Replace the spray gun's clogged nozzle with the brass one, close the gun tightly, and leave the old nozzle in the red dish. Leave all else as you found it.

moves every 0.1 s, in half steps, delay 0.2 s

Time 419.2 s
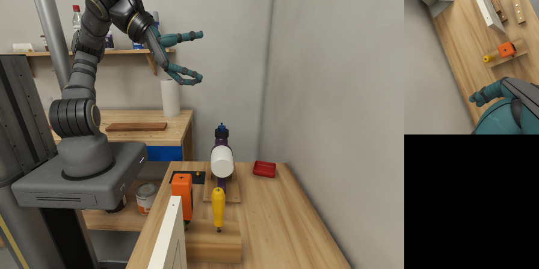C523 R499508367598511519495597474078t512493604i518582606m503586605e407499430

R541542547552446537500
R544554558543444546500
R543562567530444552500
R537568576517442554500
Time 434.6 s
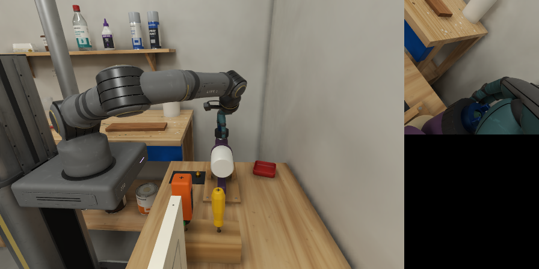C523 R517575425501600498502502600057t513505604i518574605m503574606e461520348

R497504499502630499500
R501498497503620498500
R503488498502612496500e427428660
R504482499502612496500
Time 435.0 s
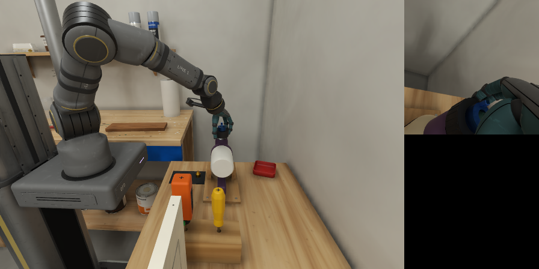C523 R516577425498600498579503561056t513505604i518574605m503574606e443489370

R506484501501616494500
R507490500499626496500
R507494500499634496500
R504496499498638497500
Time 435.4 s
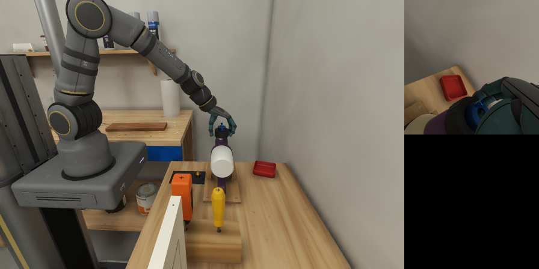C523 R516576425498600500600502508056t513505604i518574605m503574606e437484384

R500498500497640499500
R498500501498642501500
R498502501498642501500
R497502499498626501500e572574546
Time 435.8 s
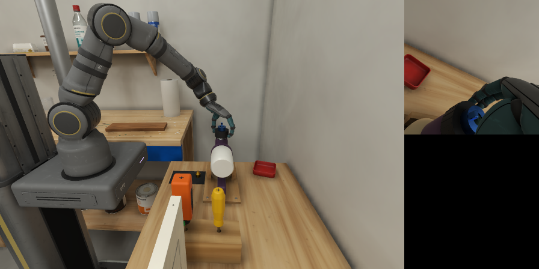C523 R517575425500600501575501434056t513505604i517574605m503574606e445489393

R497502499497600502500
R497500499498566501500
R499500498
hold
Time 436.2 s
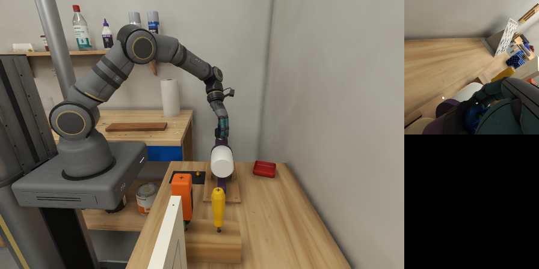C523 R517575425500600500510500400056t513505604i517574605m503574606e457501401

hold
hold
Rt500504500i500497500m500496500
R499498498500498500500t500505500i500496500m500495500
R499498498500496500500t500505500i500496500m500495500
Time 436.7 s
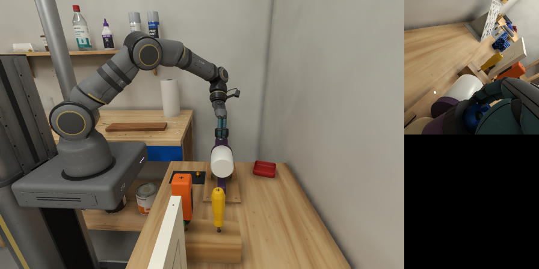C523 R517575425500600500495500400056t513505604i517574605m503574606e459503402

R501498497500492500500t500505500i500496500m500495500
R501498497500470500500t500505500i500495500m500495500
R502498499500442500500t500508500m500497499
R502498499500406500500t501528494i500484497m501491497
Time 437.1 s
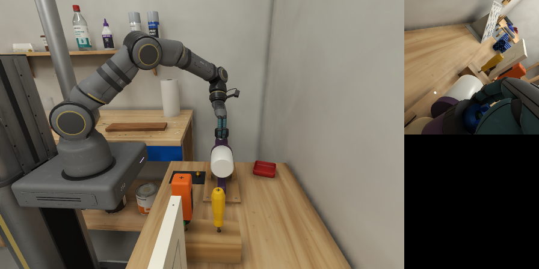C523 R517575425500600500497500400047t513509605i517570605m503568606e459503402

R502498499500378500500t504544484i500472492m501485495
R501498497500360500500t505548479i499468490m501482494
R501498497500352500500t506548478i499468489m501481494
R501498497500350500500t506544482i499471491m501483495
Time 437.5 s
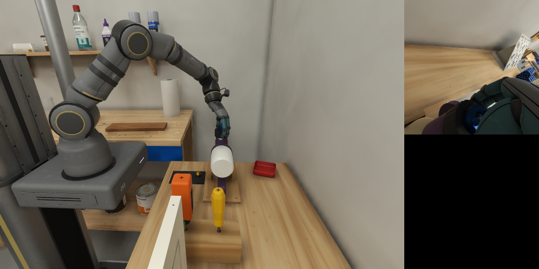C523 R517575425500600500542500409043t512511605i518567605m503567605e452495398

R499498496500354500500t504538487i501475494m501486497
R499498496500364500500t503531491i500481496m501489497e457476447
R501500497500378500500t501523495i500486498m501492499
R501502497500388500500t500514498i499491499m501494499
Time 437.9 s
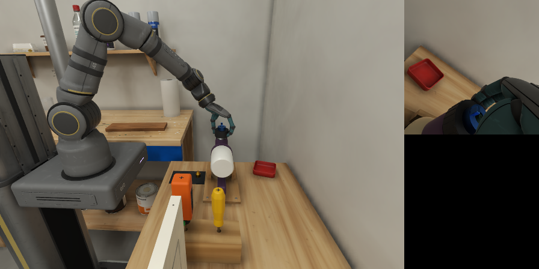C523 R517575425499600500597501474043t514512605i517567605m503566605e439485389

R502502499502392499500t499509499i500493500m501495500e543534377
R502502499502394499500t499506500i500494500
R503498498504390499500t500508499i500492499
R503494498504380499500t502518497i500487498m500491498
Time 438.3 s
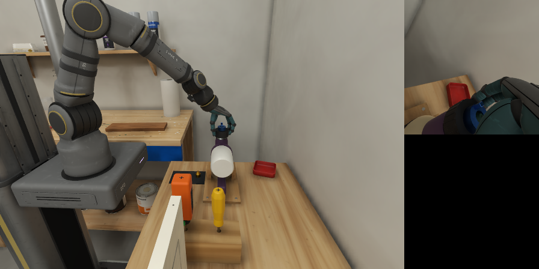C523 R516576425499600498591502542044t513511605i517569605m503568605e439485377

R504494495506370501500t503533491i499478496m500487497
R504494495504362502500t505546481i499470491m501482494
R502496496504356502500t505545482i499471492m501483495
R501496497503352501500t503542484i500472492m501484495
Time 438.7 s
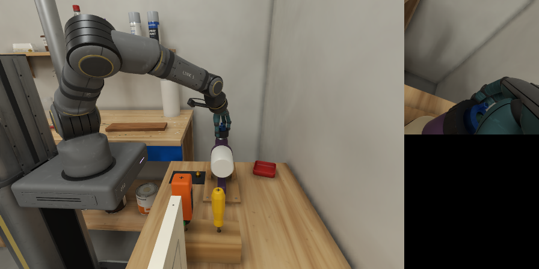C523 R517575425500600498543502590044t513511605i518567605m503567606e453506350

R501496497504358502500t501537488i500475494m501486496
R499496498502382503500t500529492i499480496m501489497e564556595
R499496498501414502500t499521496i499485498m501491498
R499496498501450502500t498515498i499489499m500493499
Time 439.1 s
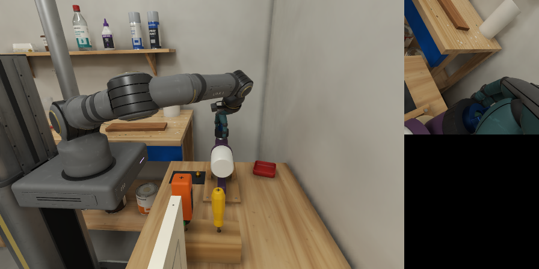C523 R517575425501600499462501592042t515512605i519568605m503566605e468527354

Rt498511498i500492499m500495499
Rt498509499i499494499
Rt498510499i499493499
Rt499518497i499488498m501492498
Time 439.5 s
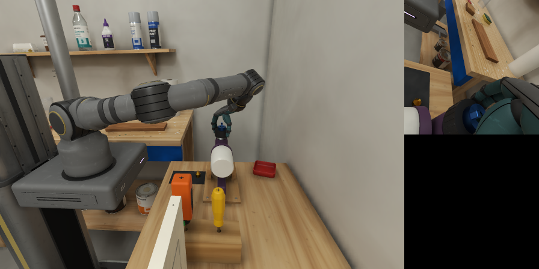C523 R517575425500600500430500571044t514511605i518568605m503567606e473531364

Rt500525495i500483498m501490498
Rt500511499i500493499m500496499
R501496497500502500500t500499500i500501500m500501500
R501498497500512500500t500498500i499502500
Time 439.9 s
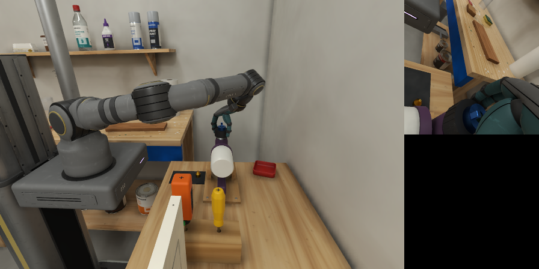C523 R517575425500600500429500571044t514511605i518568605m503567606e473531364

R499498498500526500500t500498500i500502500m500502500
R500498500500552500500t500497500i500502500m500502500
R501498497500580500500t500496500i500504500m500504500
R501498497500606500500t500496500m500504500e445460414
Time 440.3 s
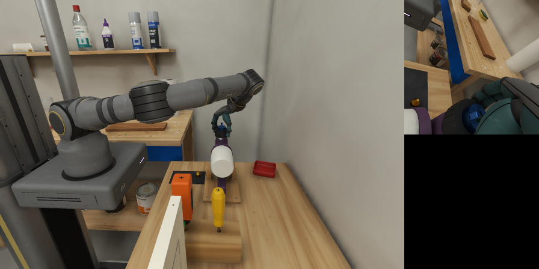C523 R517575425500600500436500577049t513509605i518571605m503569606e473531362

R499500498500624500500i500501500
R497500499503634501500
R497500499503640501500t499500500m500501499
R497500499503640501500
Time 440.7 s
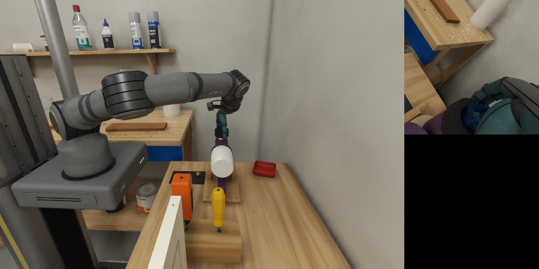C523 R517575425501600499493502600056t513505605i518574605m503573606e465524350

R497504499502636499500
R499504498502628499500
R501498497502620499500e413386679
R503490498502612496500
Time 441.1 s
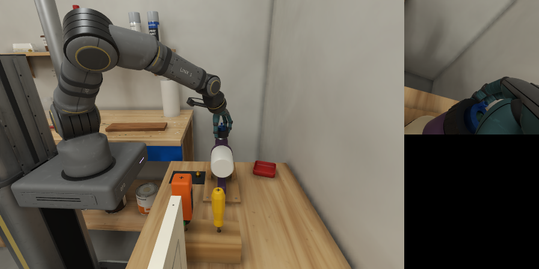C523 R516576425499600498567502574056t513505605i518573605m503574605e450500354

R504484499502612496500
R506484501501616494500
R507488500499626496500
R506494498498634497500e546524546
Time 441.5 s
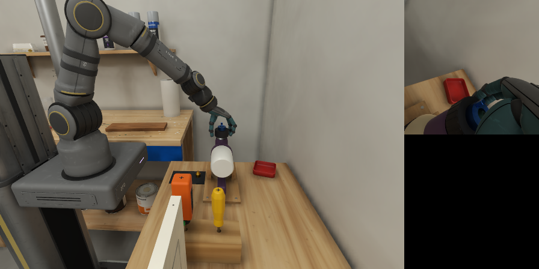C523 R516576425498600500599502517056t513505605i518573605m503574605e437485382

R504498499498640497500
R502500499497642499500
R498500501497642499500
R497500499498640501500
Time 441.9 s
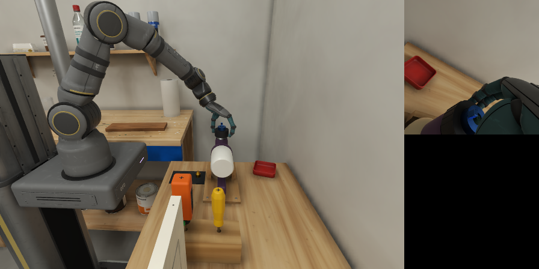C523 R517575425500600501582501442056t513505605i518573605m503574605e442487391

R497502499498624501500
R497502499498600501500
R497500499498566501500
hold
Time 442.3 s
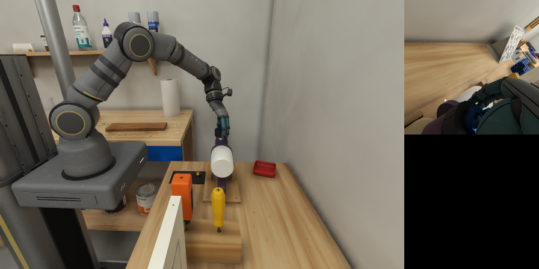C523 R517575425500600501510501401056t513505605i518573605m503574605e457500402

hold
hold
R501500497500500500500
hold
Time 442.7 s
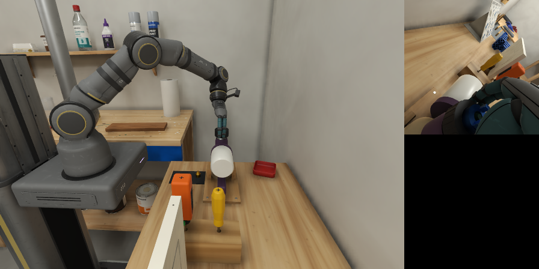C523 R517575425500600500495500400056t513505605i518573605m503574605e459503403

Rt500503500i500497500m500497500
Rt500504500i500495500m500495500
R501498497500498500500t500504500i500495500m500495500
Rt500504500i500495500m500495500
R500498500500490500500t500504500i500499500m500495500
R500498500500468500500t500509499i500494499m500497499e487482485
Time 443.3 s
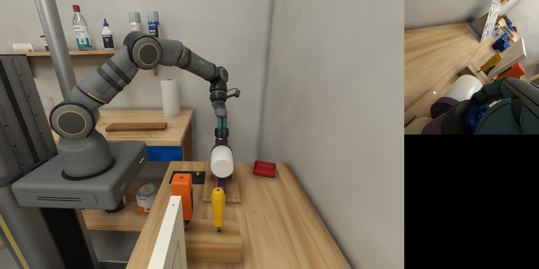C523 R517575425500600500496500400049t513508605i518569605m503569605e459503403

R500498500500438500500t502529494i499481497m500492498
R501498497502402499500t504544484i499470491m501485496
R501498497500374500500t505547481i499467490m501484496
R501498497500358500500t505548479i500465488m501481495
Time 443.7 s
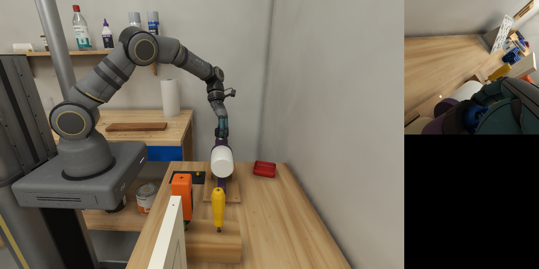C523 R517575425500600500518500402044t513511604i517568605m503567605e457501401

R501498497500354500500t505545482i500468490m501483496
R499498498500352500500t503539486i503473493m501487497
R498498497500354500500t501533491i505478496m502490498
R499500498500366500500t499525494i502483497m502493498
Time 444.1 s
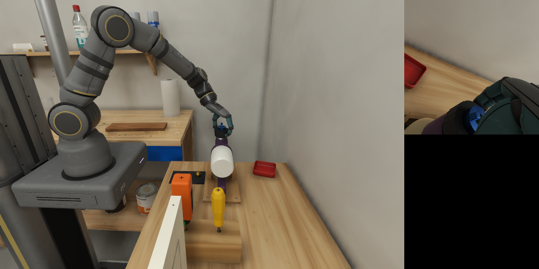C523 R517575425499600500584501446042t514511605i514566605m502565605e445489393

R499500498500380500500t498516497i500489498m501495499e486492440
R501502497500390500500t498510498i499492499m500496499
R501504497502392499500t499507500i500493500m500496500
R502500496503394501500t500509499i500490499m500494499
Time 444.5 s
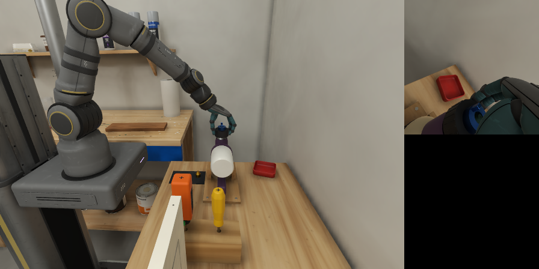C523 R517575425499600499598502521044t512511604i518568605m503568605e436484385

R503496498504388499500t501518497i499484498m500491499
R503494498506380501500t504532491i499476494m501486497
R505494497506370501500t506546482i499467490m501482495
R504494495504362502500t506545482i499469490
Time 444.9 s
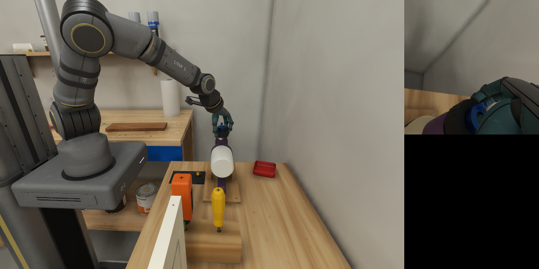C523 R516575425500600498566502576044t511511604i518567605m503567605e446493362

R502496496503354501500t505543484i497471491m500485495
R501496497503350501500t505537488i495476494m500487497e592614558
R501496497503360501500t503529493i497480496m501490498
R501496497502384503500t501521496i499485498m501493499
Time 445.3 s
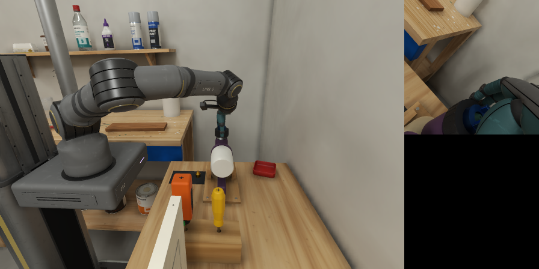C523 R517575425501600499479501598043t513511605i518567605m503566605e465524350

R499496498501418502500t498513498i500489499m501495499
R499496498499454503500t498509499i500491499m501496499
Rt498507499i500492499
Rt499511499i499490499
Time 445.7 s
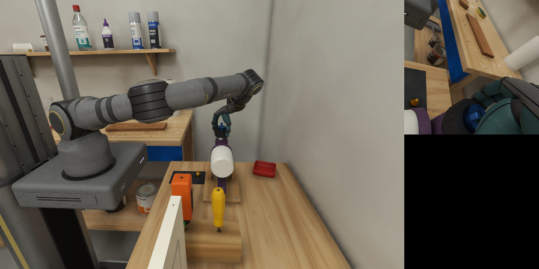C523 R517575425501600500433500574044t514511605i518568606m503567606e472530361

R501498497500498500500t500520497i499485498m500492498
Rt501533491i499477494m500488496
Rt503541485i499471491m500485495
Rt502535490i499475494m501487497
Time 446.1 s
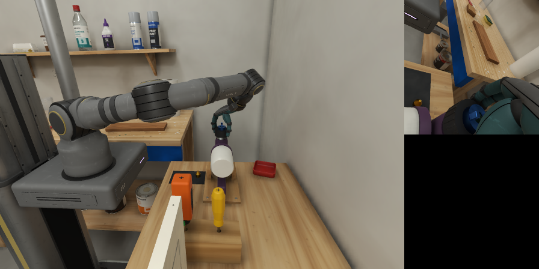C523 R517575425500600500429500570044t513511605i518568606m503567606e473531364

R502496499500502500500t501515498i499490499m501495499
Rt500499500i499501500m500501500
R501496497500514500500t500498500i499502500m500501500
R501498497500528500500t500498500i499502500m500502500
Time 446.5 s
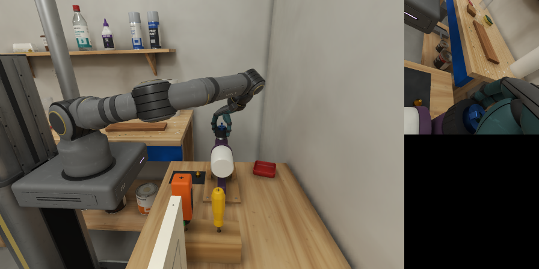C523 R517575425500600500429500571044t513511605i519568606m503567606e473531364

R499498498500556500500t500498500i500502500m500502500
R499500498500582500500t501495500i500504500m500504500e461478425
R499498498500608500500t500496500i500504500m500505500
R499498498502626499500i500502500m500503500
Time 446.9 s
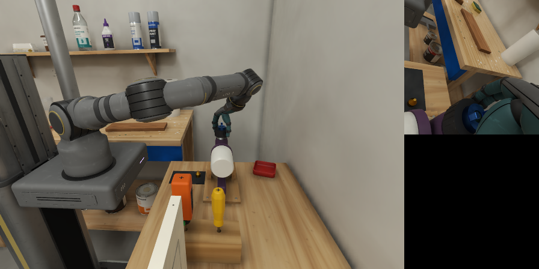C523 R517575425500600499445501584050t513508605i518571606m503570606e472529360

R500498500502636499500
R499500498503640501500i499500500
R497500499503638501500
R497504499502636499500
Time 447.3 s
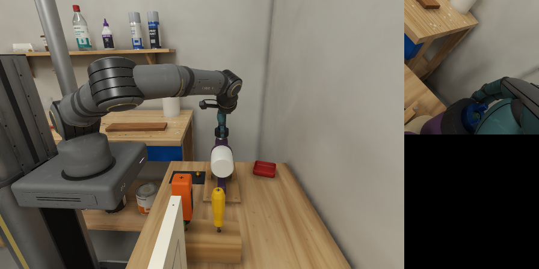C523 R517574425500600498515502599056t513505605i518574606m503574606e461519348

R499504498502628499500
R502498499502616496500e415394675
R503488498502608496500
R504486499502610496500
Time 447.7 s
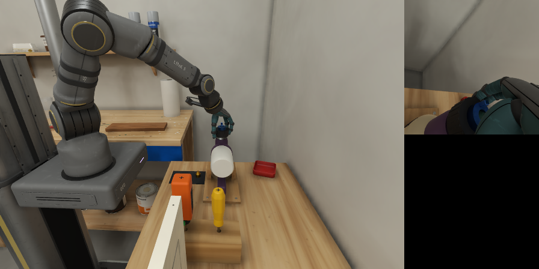C523 R516576425498600498580503560057t513505605i517574606m503574606e445492363

R504486499502616496500
R506490501499624496500
R506492501498632497500
R504496499498638497500
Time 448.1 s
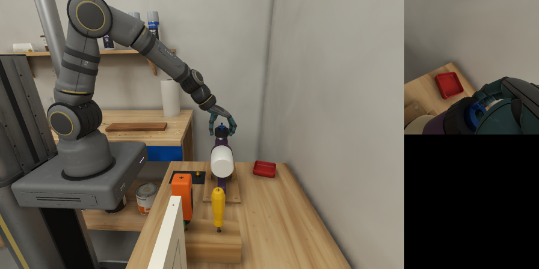C523 R516575425498600500600502498057t513505605i517574606m503574606e436484385

R502500499497642499500e580552550
R499502498497642499500
R497502499498642501500
R497502499498626501500
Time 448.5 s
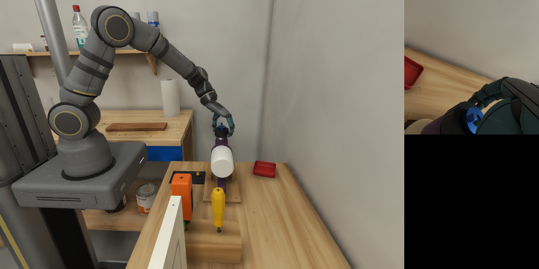C523 R517574425500600501560501420057t513505605i517574606m503574606e449492395

R497500499498600501500
R497500499498564501500
R497500499498534501500
hold
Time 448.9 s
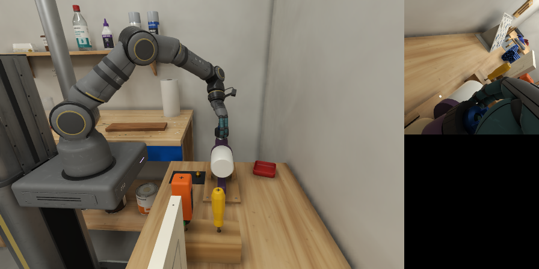C523 R517575425500600500504500400057t513505605i517574606m503574606e457500401

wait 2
R502498499i500501500
R502498499500498500500t500505500i500496500m500495500
R502498499502496499500t500509500i500490500
Rt500504500m500495500
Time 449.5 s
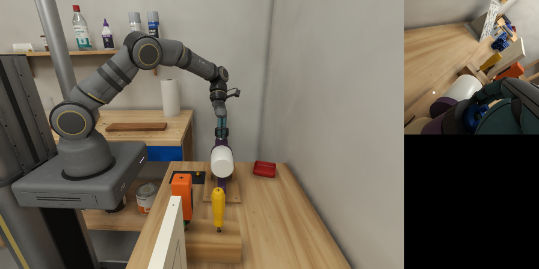C523 R517575425500600500495500400057t513505605i517574606m503574606e459503403

R501498497500492500500t500503500i500497500m500495500
R499498498500470500500t500508499i500496499m500497499
R500498500500442500500t502528494i500483497m500491498
R502498499500406500500t504544484i500471492m501486496e455446462
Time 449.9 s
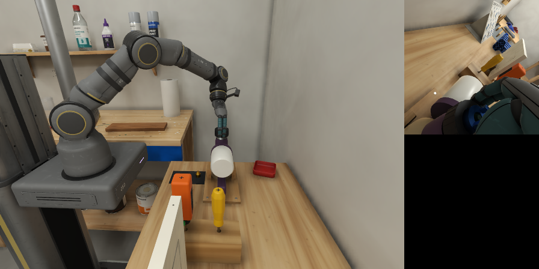C523 R517575425500600500497500400047t513509605i517569606m503568606e458503403

R501496497500378500500t505547480i499468490m501483495
R501496497500360500500t506547478i499466488m501481494
R501496497500352500500t505544482i499469491m500482495
R501496497500350500500t504538487i501474494m501485497
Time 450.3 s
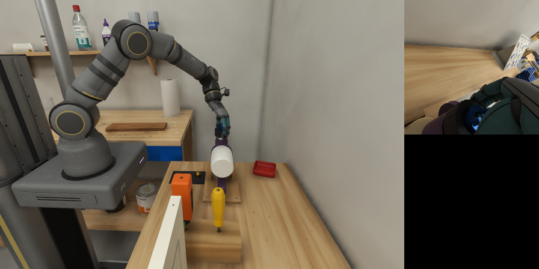C523 R517575425500600500542500409043t512512605i518568605m503567605e452495398

R501498497500352500500t503531491i501479495m501489497
R501498497500364500500t502524495i501485498m501492499
R501498497500378500500t501516498i500490499m501494499
R501500497502388499500t500511498i499492499m500496499e512508417
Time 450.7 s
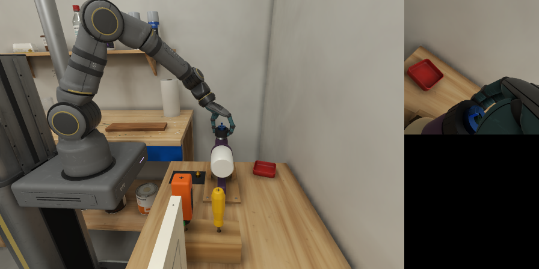C523 R517575425499600500596501474043t513511605i518567605m503567605e439485389

R501502497502392499500t500508499i499494499
R502500496502394499500
R503496498504388499500t500516498i500488499m501493499
R503494498504378499500t502530492i500479496m501488498
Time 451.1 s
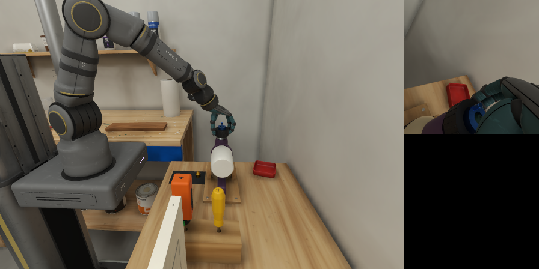C523 R516575425499600498591502542045t513511604i517569605m503568605e439485377

R505494497504366499500t504545482i500469491m501483496
R503496498503358501500t505548479i499468490m501482495
R503496498503352501500t504545482i499470491m501484496
R502496499501350502500t502540486i500474493m501486496
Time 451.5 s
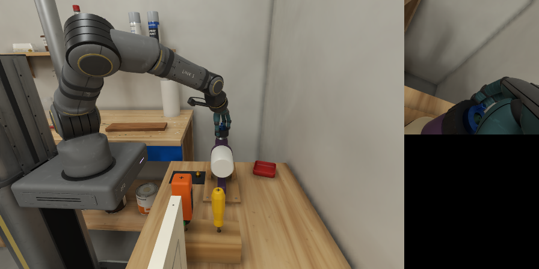C523 R517574425500600498543501590043t513511604i518567605m503566605e453506350

R502496499502358503500t499533490i501478495m501489497e583584591
R499494498501384504500t498525494i499483497m500492498
R499496498499416503500t498517497i499489499m500494499
R499496498499454503500t498512498i499492499m500495499
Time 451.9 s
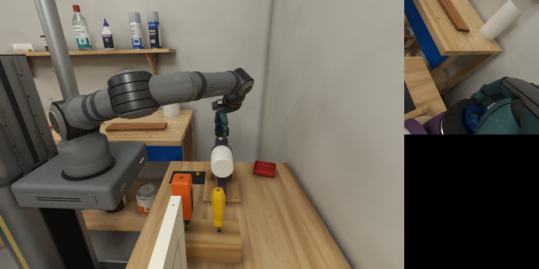C523 R517574425501600500452501587043t514511605i518567605m504567605e471529359

R499498498498478501500t498509499i500493499m501496499
R499500498498494501500
Rt500515498i500490499m500494499
Rt502526495i499484498m500491498
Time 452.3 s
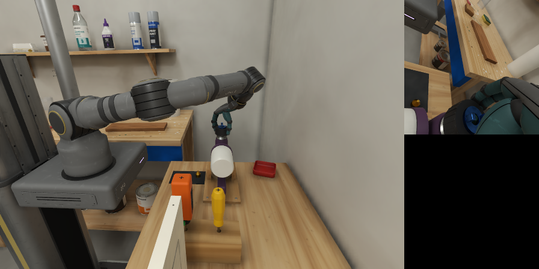C523 R517573425500600500429500571045t513510604i518568605m503567606e473530364

Rt504539488i499475494m500486496
R499494498t503534491i499478496m500488497
R499490498t502526494i499484497m500491498
R498478497t502519497i498488498m500493499
